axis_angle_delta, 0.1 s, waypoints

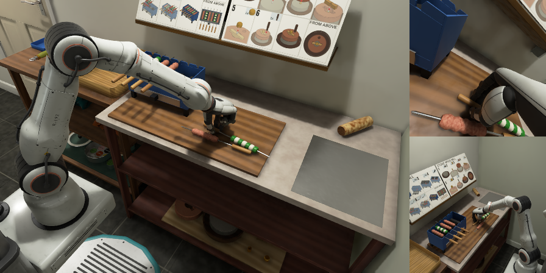R 648 -263 887, 6 -2 -100, 97 -22 6, 15, tips 21 44 177, 35 79 179, 9 82 178, -14 57 93, -31 56 85. Base. Camera -221 -645 1678, 67 33 -66, 47 -88 3

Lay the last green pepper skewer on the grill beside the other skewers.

position: 0.1 0.0 0.0; rotation: -0.42 -0.64 0.65 0.3; gripper: 0.0; thumb: 0.4 3.8 -1.4; index: -0.5 -1.5 -0.7; middle: -0.1 -1.7 -0.7; ring: 0.0 0.0 -0.4; little: 0.1 0.0 -0.4
base: 0.0 0.0 0.0
